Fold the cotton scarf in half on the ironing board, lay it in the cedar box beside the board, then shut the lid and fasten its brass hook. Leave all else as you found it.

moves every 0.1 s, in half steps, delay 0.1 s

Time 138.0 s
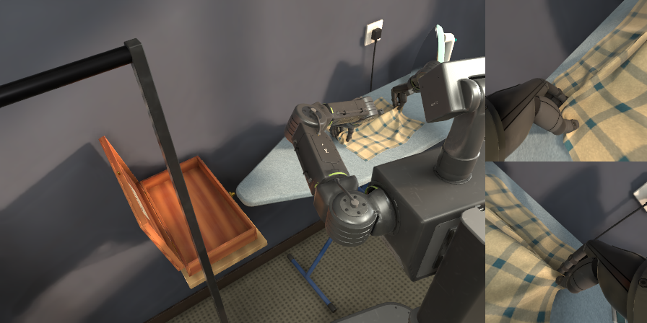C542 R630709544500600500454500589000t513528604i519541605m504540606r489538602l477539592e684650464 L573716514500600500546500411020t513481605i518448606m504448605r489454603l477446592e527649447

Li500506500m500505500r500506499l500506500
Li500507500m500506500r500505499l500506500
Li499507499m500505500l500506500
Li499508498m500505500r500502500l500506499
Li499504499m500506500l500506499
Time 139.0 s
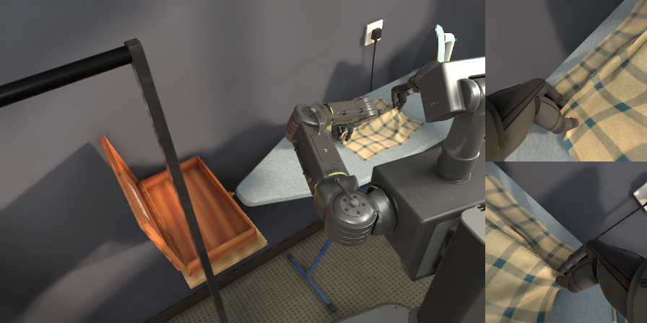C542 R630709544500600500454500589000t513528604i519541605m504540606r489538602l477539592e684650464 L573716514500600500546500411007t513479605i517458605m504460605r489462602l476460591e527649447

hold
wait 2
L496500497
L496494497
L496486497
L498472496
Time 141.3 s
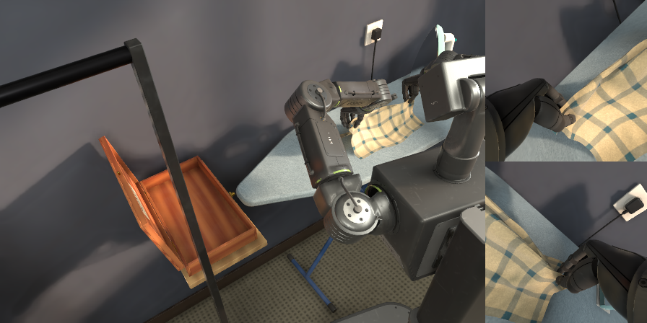C542 R635694533500600501454499589000t513528604i519541605m504540606r489538602l477539592e694645455 L578694504500600501546501411000t512471604i516460605m503461604r489462602l476460591e528627442

R518420457 L520420456e515436465
R516426462 L518428461e511450469
R514438470 L514438470e511460474
R510450477 L509452477e509470479
R502468487 L502470487e505482488
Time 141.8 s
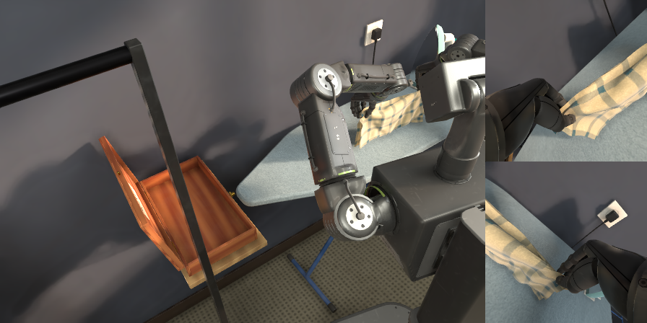C542 R640678525500600501454499589000t513528604i519541605m504540606r489538602l477539592e700642448 L583678495500600501546501411000t512471604i516460605m503461604r489462602l476460591e531613434

R497486499 L499486498
R490504512 L492506511
R485522524 L485522524
R479534533 L479536533
R475542542 L475542542
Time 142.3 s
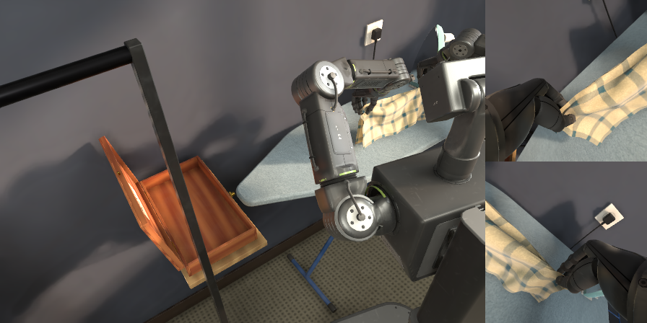C542 R639676525500600500454500589000t513528604i519541605m504540606r489538602l477539592e699641449 L582676496500600500546500411000t512471604i516460605m503461604r489462602l476460591e531611433

R470550552 L470550552
R467554558 L467556558e489564535
R464562564 L462562565e488574538
R461566568 L459568569e486586539
R458570571 L458572571e492590536
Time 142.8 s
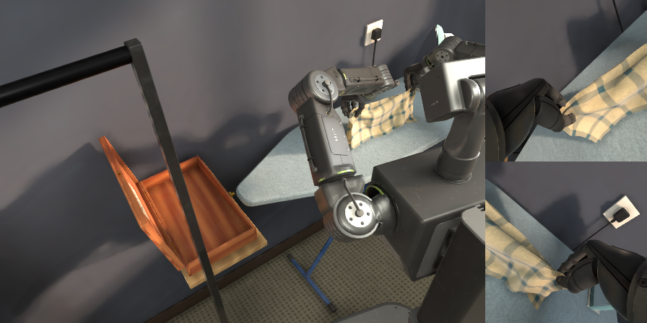C542 R633686537500600499454501589000t513528604i519541605m504540606r489538602l477539592e691643457 L577687507500600499546499411000t512471604i516460605m503461604r489462602l476460591e530622440

R459574573 L459574573e493604535
R459574573 L459574573e496616531
R459574573 L459574573e501622524
R460572570 L459574569e515616519
R462566565 L461570563e527602513
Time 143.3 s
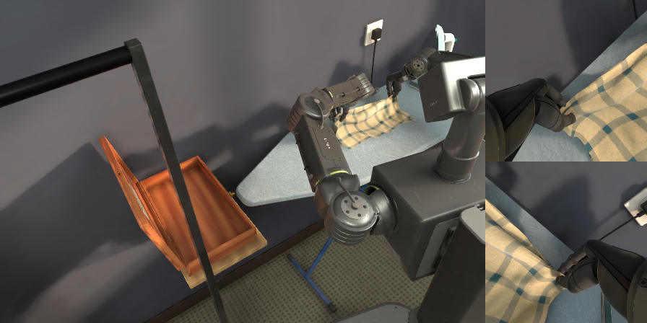C542 R625702553500600499454501589000t513528604i519541605m504540606r489538602l477539592e675649469 L568702524500600499546499411000t512471604i516460605m503461604r489462602l476460591e528643447

R470552550e430538525 L470556550e531582508
R479536533e431538520 L477538534e528564501
R489518517 L486520516m500503499e519538501
hold
hold
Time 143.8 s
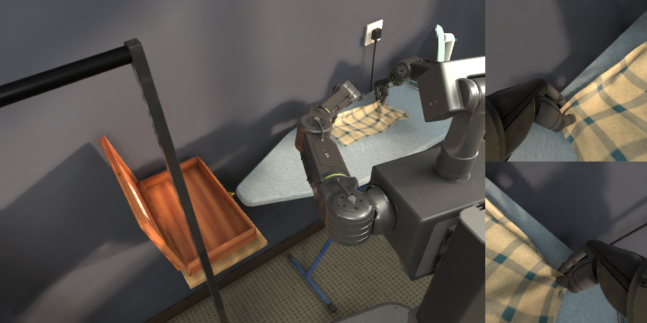C542 R619713564500600500454500589000t513528604i519541605m504540606r489538602l477539592e659657475 L563713534500600499546499411000t512471604i516460605m503461604r489462602l476460591e533660448

Lt502488496i500508497
hold
hold
Lt502487496i500508496
Rl499501500 Li500508497
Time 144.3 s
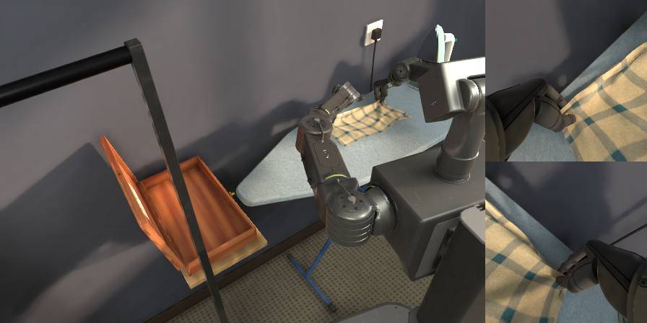C542 R619713564500600500454500589000t513528604i519541605m504540606r489538602l477539592e658657475 L562714535500600500546500411000t512471604i516460605m503462604r489462602l476460591e533660448

Rt500506498i499501500m499503500r499508501l498506501 L498496496t501495498i501499500m500494501r499492502l497493502
R500494496t499492500i500517502m499515501r498520502l497521502 L498494496t500509501i502482503m499483502r497478502l497482503
R500492496t499482501i501529502m500528500r500532501l499527501 L498492496t500519501i501474501m499471501r500474501l500472501
R498490496t499480501i499522500r499525500l502525499 L500490496t500521501i500475500m501476500r500479499l503476499
R498488496t500486500i499515498r502513498 L500490496t500514500i500484498m501484499r502491498
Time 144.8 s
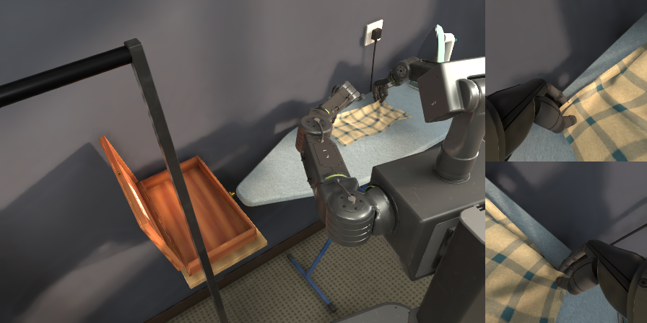C542 R619713564500600500454500589019t513523604i519555607m503553606r488556604l474557594e659657475 L562713535500600500546500411018t513477604i518446607m502446606r487444604l473444594e533660448

R498488496m500507499r501504498l502507498 L500488496r501492499l502493498
R499486494 L498488496r501495499
R499486494 L498486496
R497484495 L499486498
R495484496 L502484499
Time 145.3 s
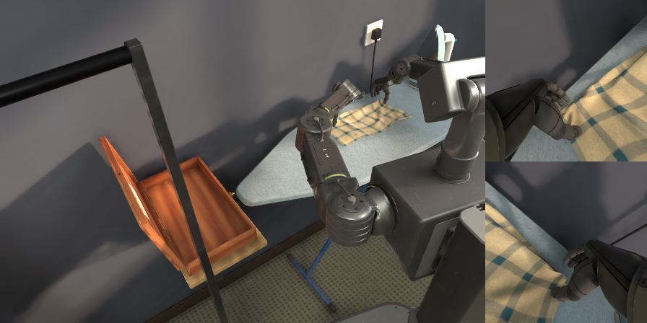C542 R619711564500600500454500589049t512509604i518570605m503570605r489570602l477572591e659656475 L562711535500600500546500411048t513491604i518430605m503431605r489430602l477428592e533659448

R495484494 L504484498
R494484492 L504484498
hold
R497492495
hold
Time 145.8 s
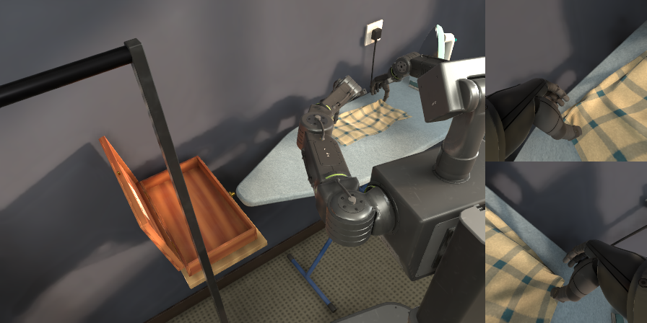C542 R618708564500600500454500589049t512509604i518570605m503570605r489570602l477572591e659655475 L563708535500600500546500411048t513492604i518430605m503431605r489430602l477428592e534658448

L498498496
hold
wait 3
R499498494
L499498494
hold
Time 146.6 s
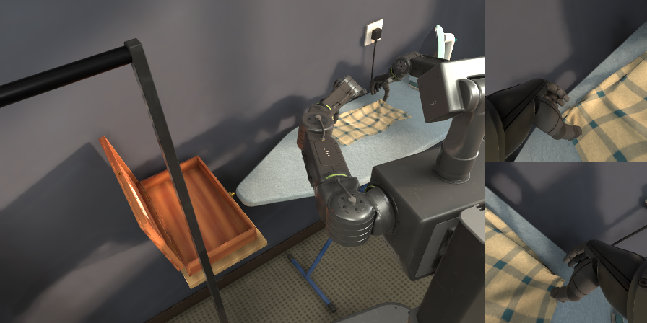C542 R618708564500600500454500589049t512509604i518570605m503570605r489570602l477572591e659655475 L563708535500600500546500411048t513492604i518430605m503431605r489430602l477428592e534657448

hold
hold
R497504495500502500500t500504500i500497500m500497500r500497500l500496500 L497506499500502500500t500496500i500503500m500503500r500503500l500503500
R495514494500504500500t500506500i500495500m500495500r500495500l500494500 L496516505500504500500t500494500i500505500m500505500r500505500l500506500
R492530493500508500500i500495500m500495500l500494500 L492530511500508500500i500505500m500505500r500505500
R490540494500510500500t500505500i500495500m500495500r500495500l500494500 L489540517500508500500t500495500i500505500m500505500r500505500l500505500
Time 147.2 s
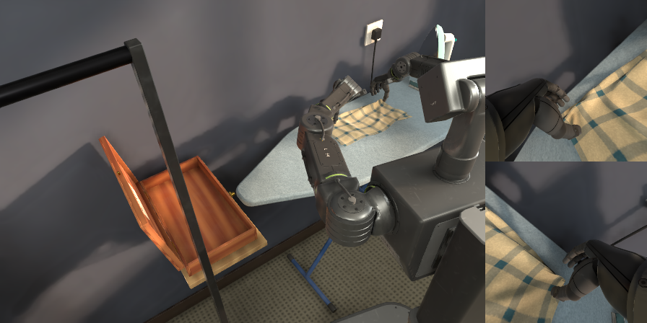C542 R618709563500600500455500589044t513511604i518567605m503568605r489568602l477569591e660655475 L563709535500600500545500411043t513489604i518432605m503433605r489432602l477431592e534658448

R490538494t500504500i500495500m500495500r500495500l500494500 L490538514502508499500t500496500i500505500m500505500r500505500l500506500
R493528495500506500500t500504500i500495500m500495500r500495500l500494500 L492532511502506499500t500496500i500505500m500505500r500505500l500506500
R495516494t500504500i500496500m500495500r500495500l500494500 Lt500496500i500505500m500505500r500505500l500505500
R497506495t500504500i500496500m500495500r500495500l500495500 L496508497500502500500t500496500i500505500m500505500r500505500l500505500
Rt500504500i500496500m500495500r500495500l500495500 Lt500495500i500504500m500505500r500505500l500505500
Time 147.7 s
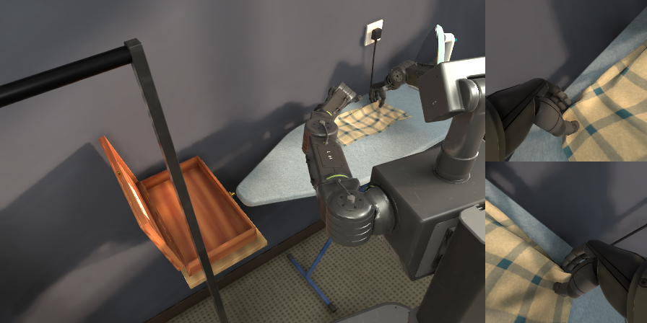C542 R617716563500600500460500591030t513518604i518560605m503560605r489560602l477559591e658658475 L562716539500600500540500408030t513483605i518440605m503441605r489440602l477440592e538663448

Rt500504500i500496500m500495500r500495500l500495500 Lt500495500i500504500m500505500r500505500l500505500
Rt500504500i500496500m500495500r500495500l500495500 L497502499t500495500i500505500m500505500r500505500l500505500
Rt500505500i500496500m500495500r500495500l500496500 Lt500494500m500505500r500505500l500505500
Rt501506500i500496500m500495500r500495500l500496500 Lt500493500i500505500m500505500r500505500l500505500
Rt501506500i500496500m500495500r500495500l500496500 Lt500497499i500505500m500506500r500505500l500505500
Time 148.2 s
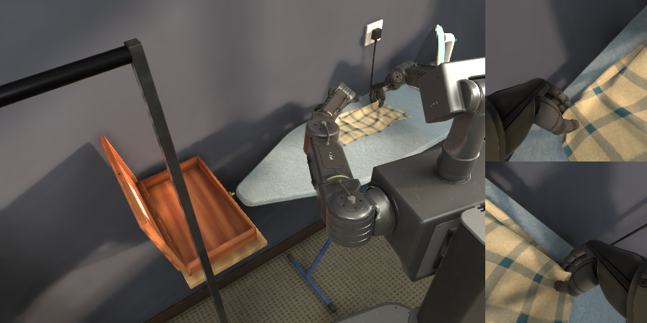C542 R617716563500600500460500592020t512521605i518554605m503553605r489553602l477552591e658658475 L562716539500600500540499408021t513481605i518447605m503448605r489447602l476447592e539663448

Rt501507500i500495500m500495500r500495500l500496500 Li500505500m500506500r500505500l501505500
Rt500507500i500495500m500495500r500495500l500495500 Li500505500m500506500r500505500l501505500
Rt500508499i500495500m500495500r500495500l500495500 Li500505500m500506500r500505500l500505500
Rt500509499i500495500m500494500r500495500l501495500 Li500505500m500506500r500505500l500505500
Rt501509499i500494500m500494500r500494500l501495500 Li500506499m500506499r500505500l500505500
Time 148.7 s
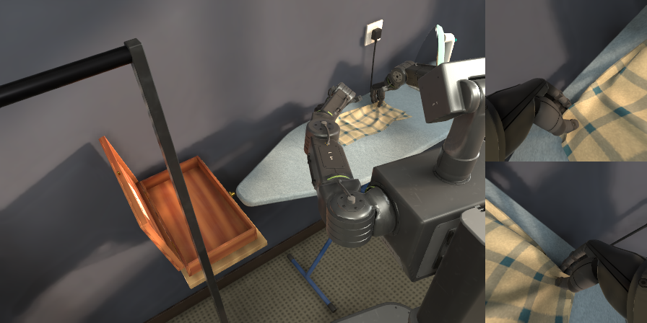C542 R617716563500600500460500592008t512526605i518548606m503546606r489545602l476545592e658658475 L562716539500600500540499408013t513481605i518454606m503457606r489455602l477455592e539663448

Ri500494499m500493499r501494500 Li500506499r500505500
Rt501508499i500493498m500496499 Li500505499
Rt501507498i500496499m500496498 Lt500491499i499501500
Rt501513496i499493498m501495497 Lt501486498i499503499m501503499
Rt502518493i499490496m501493496 L498500496t501481496i499505498m501504499
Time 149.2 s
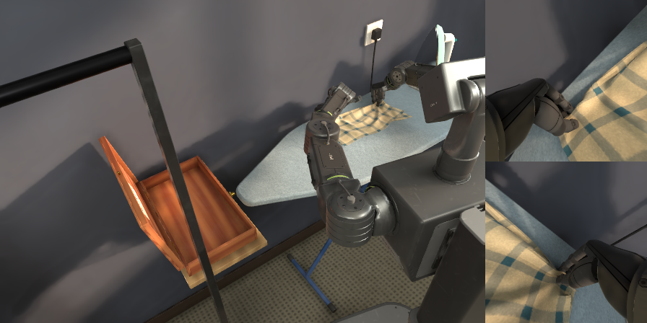C542 R617716563500600500460500592001t512530606i518544606m503542607r490538602l477540592e658658475 L562716539500600500540500408006t513480605i518461605m503462605r489461602l477460592e539663448

R500496496t502519493 L497494495t501484496i500506498m501504498
R501486493 L499484494t501485496
R503472489 L502470490i499507497
R504458487e513474495 L504458487t500486496
R504458487e511472494 L503458485
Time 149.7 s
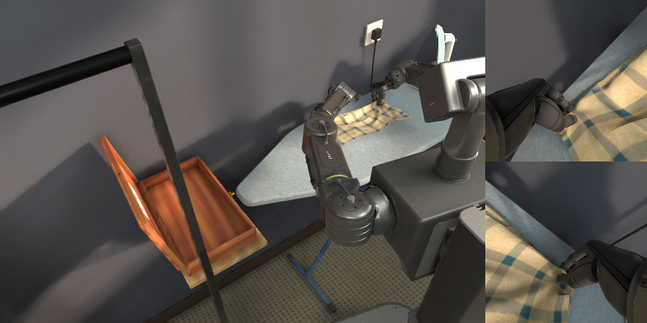C542 R617715563500600500460500592000t513531605i519543606m503542606r490538602l477540592e659657475 L562715539500600500540500408000t514473604i518460605m504462606r489461602l477460592e537662448

R503464489e505480497 L501466488
hold
R499490494 L497492495
Lt501486495
hold
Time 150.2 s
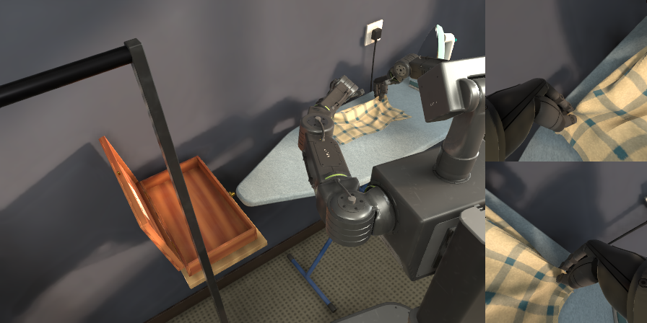C542 R618709561500600500460500592000t513531605i519543606m503542606r490538602l477540592e662652474 L562709537500600500540500408000t513473604i517460605m504462606r489461602l477460592e535659448

hold
R502490490 L502490487
R505480484501498502500 L508480480e487500498
R510462472503496501500 L516462462503498501500
R515446460503494501500 L524444447503496501500
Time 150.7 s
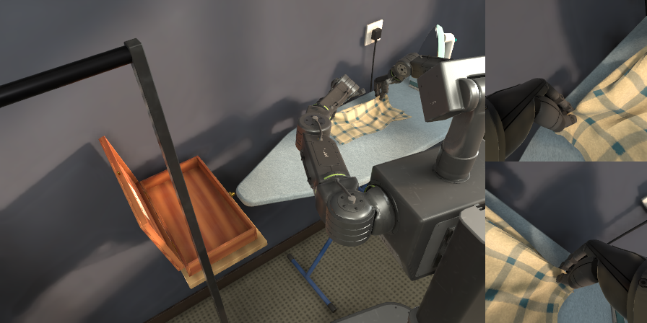C542 R618707560499600500459500591000t513531605i519543606m503542606r490538602l477540592e663651474 L563707535500600500540500408000t513473604i517460605m504462606r489461602l477460592e533658448

R519432450503492501500 L531428434504494500500e468432494
R520422444504490503500 L535420425503492501500e477402487
R521420441504486503500 L537420420504492503500e492386484
R520422442504484503500 L539422414504490503500e506380477
R517426446504482503500 L541426413505488504500e520378469
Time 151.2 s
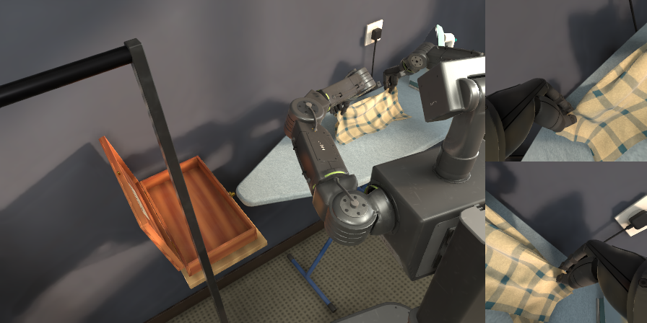C542 R622692550498600503453496588000t513531605i519543606m503542606r490538602l477540592e676644468 L570692522499600504544504410000t513473604i517460605m504462606r489461602l477460592e526644446

R513426448505480504500 L540428412505486504500e530388466
R513428448505478504500 L541428411505486504500e532406465
R513428448505478506500 L543428410505486504500e536412461
R514428450505478504500 L543428410505486504500e547408453
R514430450505478504500 L543430410505486506500e558404443
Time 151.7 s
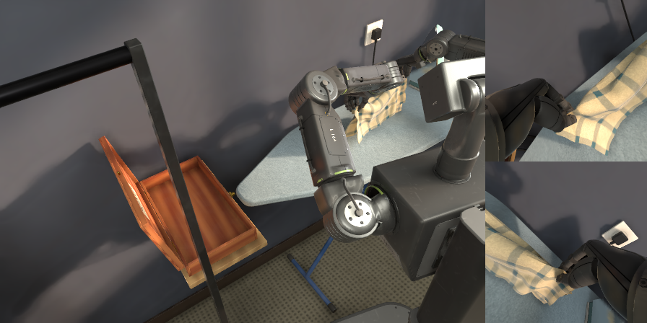C542 R625677539494600507441491580000t513531605i519543606m503542606r490538602l477540592e687641460 L579677504496599509552510415000t513473604i517460605m504462606r489461602l477460592e530621439

R513432452505480504500 L539434414505488506500e561410439
R511438456505482504500 L536440422505488504500e558424438
R508452464504486503500 L528452440504490503500e548444450
R505466475504490503500 L519468459e537464463
L510482477
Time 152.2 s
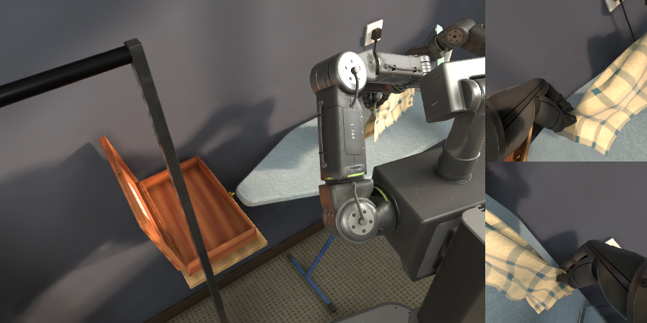C542 R628665531491599510432487572000t513531605i519543606m503542606r490538602l477540592e694640454 L587665489491599513558515420000t513473604i517460605m504462606r489461602l477460592e541603426

R499492494500496500500
hold
hold
hold
hold
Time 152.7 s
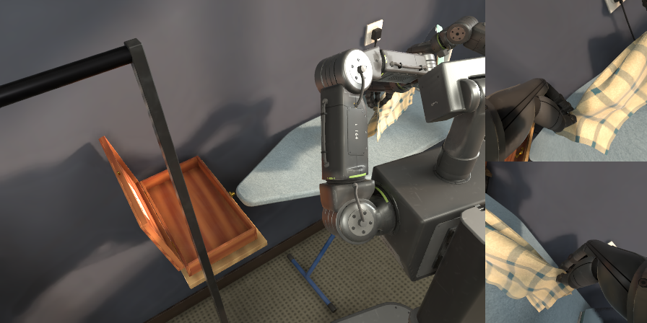C542 R628663530490599510430486570000t513531605i519543606m503542606r490538602l477540592e694639453 L588663486491599512559515421000t513473604i517460605m504462606r489461602l477460592e544600423

B500500501
L498498496 B500500506
B501500513
B502500522
B502500531
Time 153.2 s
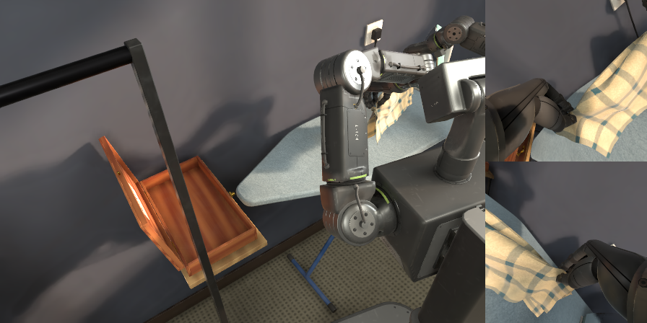C542 R625663531490599510428486568000t513531605i519543606m503542606r490538602l477540592e693639455 L585663486491599512561515423000t513473604i517460605m504462606r489461602l477460592e543600423

B502500540
B503500548
Lt501486496 B504500555
B504500562
B504500568
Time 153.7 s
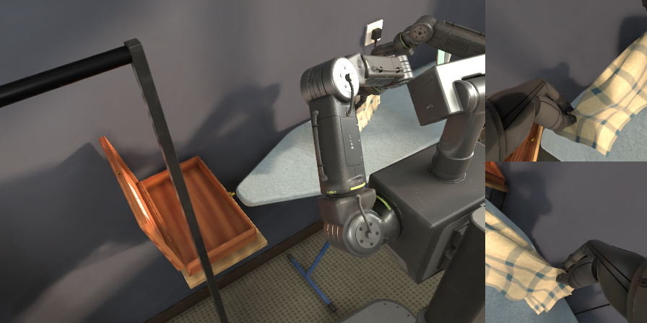C542 R597663535488599508418486555000t513531605i519543606m503542606r490538602l477540592e678639470 L565663484489599511573515434000t513473604i517460605m504462606r489461602l477460592e535600415

B505500573
B505500577
B505500581
B505500584
B506500585
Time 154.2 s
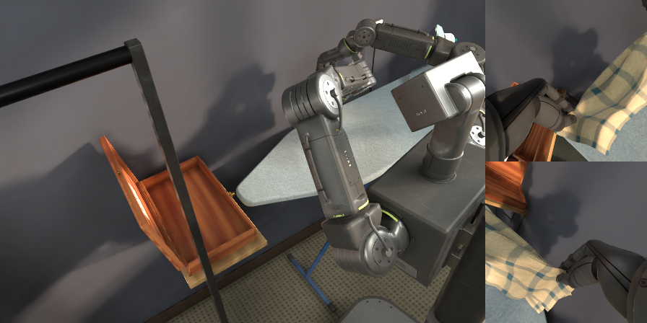C542 R551663531487599504406486531000t513531605i519543606m503542606r490538602l477540592e648639491 L534663474486599507589515456000t513472604i517460605m504461606r489461602l477460592e524600400

B506500586
B505500586
B505500585
B505500583
B505500580
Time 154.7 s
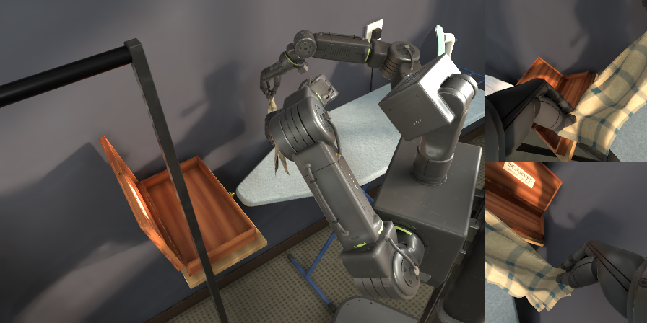C542 R502663512486599500401486500000t513531605i519543606m503542606r490538602l477540592e607639504 L504663453485599503598515485000t513472604i517460605m504461606r489461602l477460592e517600379

B505500575
B505500571
B504500565
B504500559
B504500552
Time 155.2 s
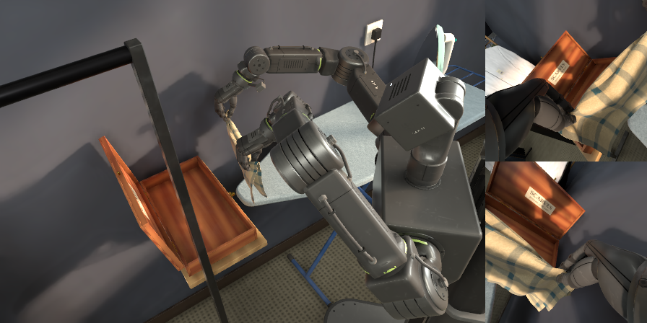C542 R467663486487599497404486475000t513531605i519543606m503542606r490538602l477540592e570639504 L485663429485599499598515511000t512472604i517460605m504461606r489461602l477460592e516600360

B503500545
B502500537
B502500529
B501500520
B501500510
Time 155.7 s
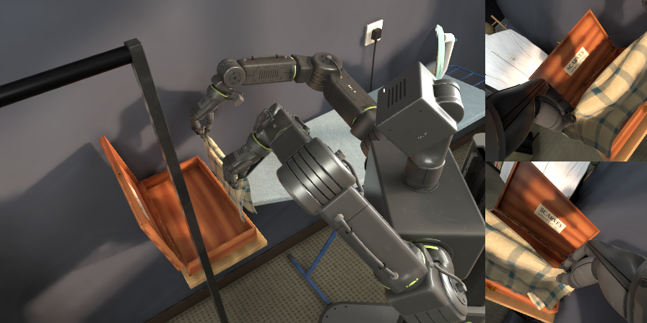C542 R453663469487599495408486462000t514532605i519543606m503542606r490538602l477540592e549639500 L477663415485599497596515524000t512472604i517460605m504461606r489461602l477460592e518600350

hold
hold
hold
hold
hold
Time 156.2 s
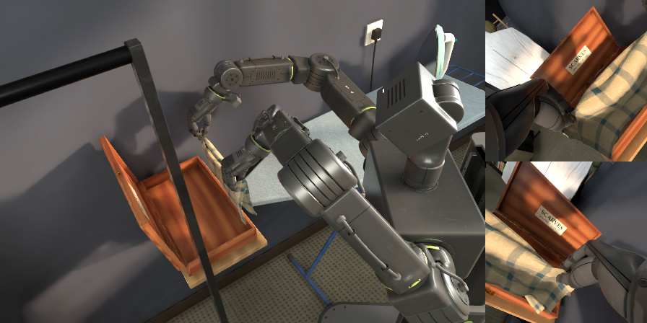C542 R451663467487599494409486461000t514532605i519543606m503542606r490538602l477540592e547639499 L476663413485599496595515526000t512472604i517460605m504461606r489461602l477460592e518600348

hold
hold
hold
hold
hold
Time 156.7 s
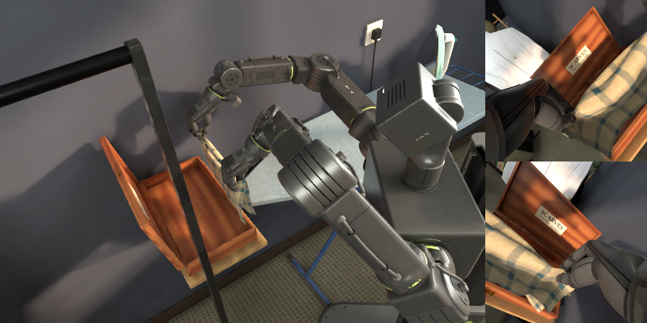C542 R451663467487599495409486461000t514532605i519543606m503542606r490538602l477540592e547639499 L476663413485599496595515526000t512472604i517460605m504461606r489461602l477460592e518600348

hold
hold
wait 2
R496498509499498503500 L501500511500504500500
R488500520497494506500 L500502525500506500500
R477508534495488512500 L495510543500510500500e484528531
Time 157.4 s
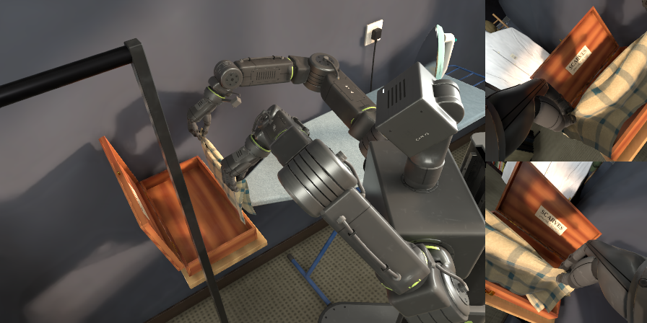C542 R451663467487599494409486461000t514532605i519543606m503542606r490538602l477540592e547640499 L476663413485599496596515525000t512472604i517460605m504461606r489461602l477460592e518600349

R469520541494486514500 L491520552500514500500e476540535
R467540535495488512500 L485540544501512502500e464550530
R468558521496492509500 L483558527501510502500e459554521
R471572501 L479574507e454556511
R473580487 L477582490e451560501
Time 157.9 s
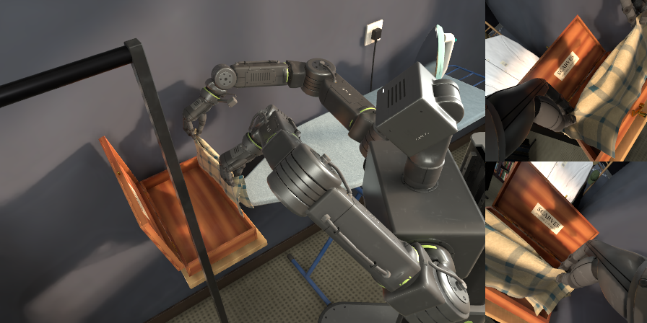C542 R444669474480597489414477454000t514532605i519543606m503542606r490538602l477540592e545644499 L474669423485599497597516518000t512472604i517460605m504461606r489461602l477460592e513608355

R467580476 L468582478e448562491
R457578470 L457578470e448566482
R447572464 L447572464e448568473
R441568461 L441570461e449572468
R438566458 L438566458e451574462
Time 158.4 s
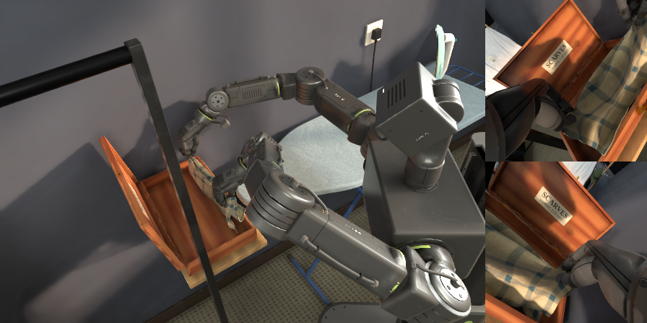C542 R436686470480597488415476454000t514532605i519543606m503542606r490538602l477540592e537649496 L466686419485599497597516516000t512472604i517460605m504461606r489461602l477460592e502621352

R438564458 L438566458e454580463
R438564458501500502500 L436566459e459582460
R438562458 L436566459e467576467
R440560459 L438562460e480552474
R447554462 L447556462e488534486
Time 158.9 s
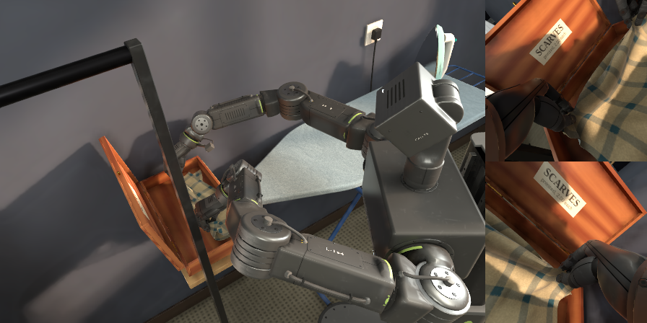C542 R422701462480597488415477453000t514532605i519543606m503542606r490538602l477540592e523656486 L452701411485599498597515517000t512472604i517460605m504461606r489461602l477460592e493637344

R459542469 L459542469e495518494
R473528478 L474528480e497510499
R486514487 L487514489e499506503
L495506494
hold
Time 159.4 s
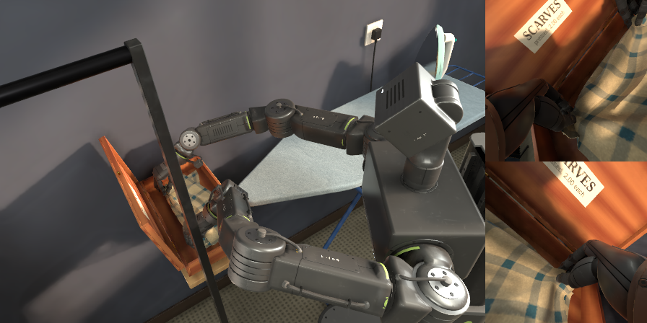C542 R413710457480597488415476453000t514532605i519543606m503542606r490538602l477540592e514662476 L443710406485599498597516516000t512472604i517460605m504461606r489461602l477460592e491641342

L501498497
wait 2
R504494498t500514495i498494498m500497498r499503500l499502501 L504496498t501489497i500505498m500501499r500497501l499498501
R504492498t499499499i499507501m500510501r498512502l496513503 L504494498t501502499i501491502m499488501r499490501l497489502
R504490498t499482500i500524501m500522501r498527502l497525502 L504490498t500515500i501477502m499476501r498472502l498475502
R504488498t499475499i500524500m501525500r500531500l501529499 L502488499t500521500i500472500m500473499r500471500l501474500
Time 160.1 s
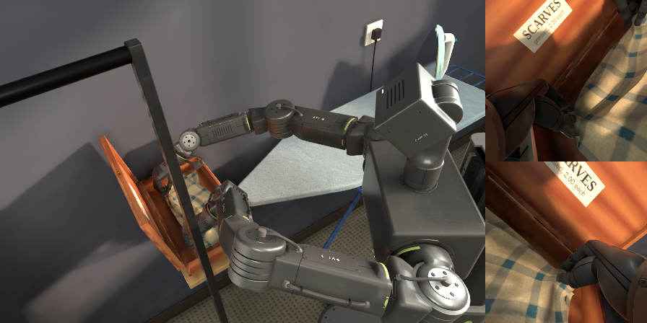C542 R412710457479597489415476453000t513532605i518544606m503543606r489541603l476544593e514662476 L443710405484599498597516517000t513471604i518458605m503458606r489458603l475457593e491641342

R504486498i499518498m501516498r501521498l503520498 L504486498i499480499m501482499l502481498
R506486499t500488499i499511497m500511498 L504486500t500510500i499488498m501488498r502490498l502492498
R508484498i499505499m500506499r501503499l501504499 L506484499l501494498
R509482500 L507482501i500497500m500496500
R507478501i500501500 L507478501
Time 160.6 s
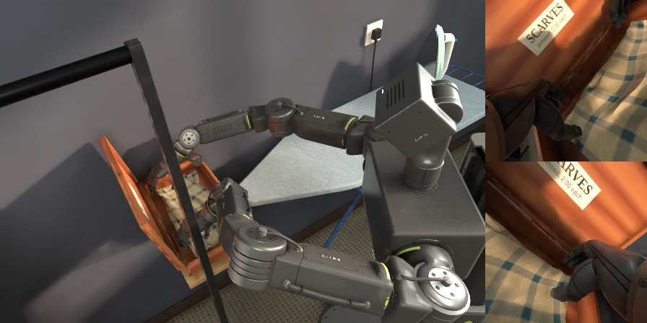C542 R413707457479597489415476453050t512508604i518570605m503570605r489570602l476572592e515661477 L443707406485599498597516517049t513492604i517430605m504430605r489429603l476430592e491639342

R509470500 L507472501
R512452496 L514460502e509468504
R516432492 L523448501e515452503
R520410478 L539442498e520442503
R525398462502502499500 L554446495498500501500e525436500
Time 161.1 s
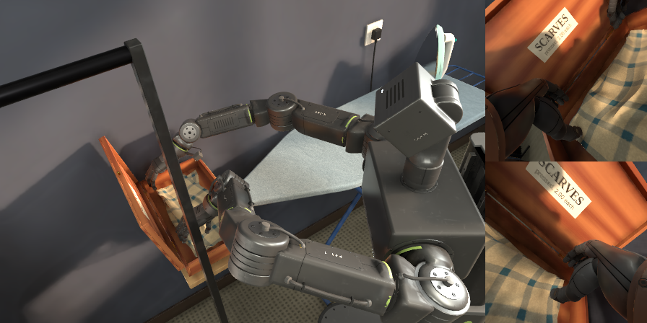C542 R414700457479597489415476453052t512507604i518571605m503571605r490571602l476573592e517656479 L445701407484599498597516517051t513493604i517429606m504428605r490428602l477427591e493634342

R527388443 L565454491e530434500
R528384433502504499500 L572462487e529438499
R528382429499504498500 L578468486e530442498
R528382429499504498500 L580470485e533442499
R527382427499504498500 L580470485e533446499
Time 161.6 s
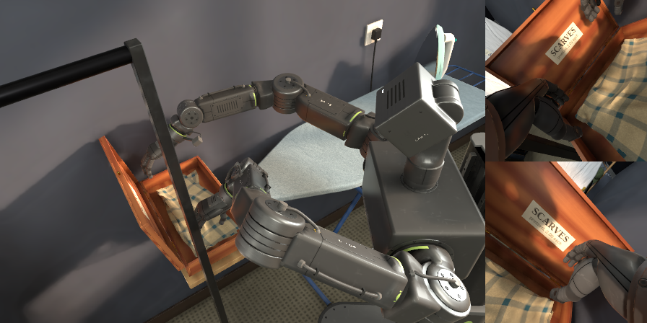C542 R419677446479597490414477455052t513507604i518571605m503571605r490571602l476573592e520642481 L458691405483599497597517516051t513493604i517429606m504428605r490428602l477427591e499620341

R527384427502504499500 L580470485e532452497
R522390421502504499500e497432459 L585470485e535452498
R512400415502506499500e487438446 L591472484e536454499
R493418404e472448424 L602476483e534458500
R474436394500508500500 L612480482e533464503
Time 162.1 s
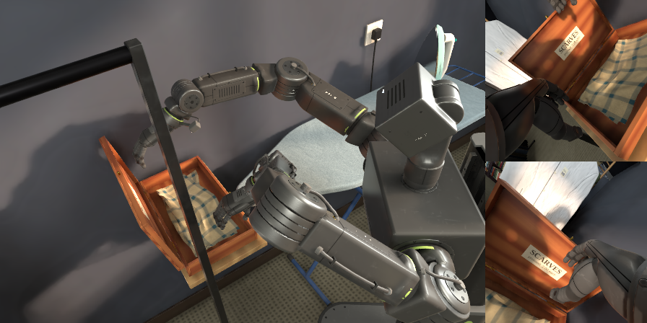C542 R424655432480598491412478457052t513507604i518571605m503571605r490571602l476573592e520627474 L473686402483599497597517516051t513493604i517429606m504428605r490428602l477427591e507609340

R462456389500508500500 L619486481e539462509
R457474392500508500500 L614488481e546460514
R464502410500506500500 L595492484e541466514
R473528435500504500500 L569494489e531476511
R483554464 L540496495e516488505
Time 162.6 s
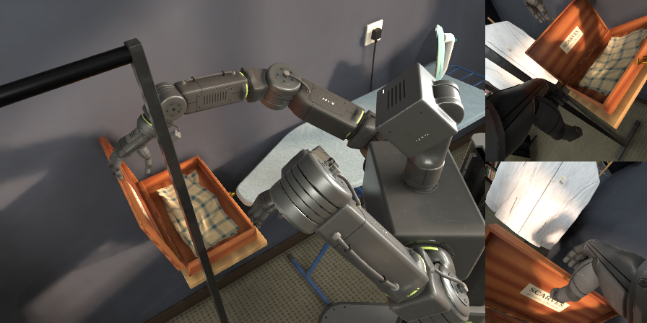C542 R416644409481598492410479462052t513507604i518571605m503571605r490571602l476573592e511622453 L498682398483599497597517516051t513493604i517429606m504428605r490428602l477427591e516600342

R489566483 Le505496502
R496560493
R499544498
R504522498
hold
